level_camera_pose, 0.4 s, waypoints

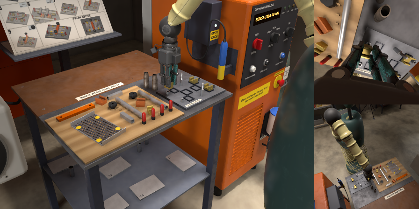R 46 566 1138, -1 100 -1, 71 1 70, 23. Camera 646, 0 52 86, 100 1 0
R511642534499600499571501570023

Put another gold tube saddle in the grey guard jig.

R518645543499600500576501565000
